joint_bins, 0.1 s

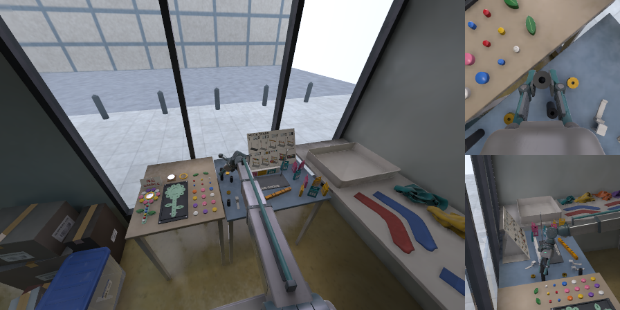R joints 5 84 146 146 34 -66 -67, 877 47 42, 36 48 -80, 80 -60 0, 22. Torso joints 619. Base. Camera 41 151 823, 78 -18 -60, -22 -98 0

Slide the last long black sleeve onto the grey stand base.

133 133 122 122 128 124 129 4 128 128 128 128
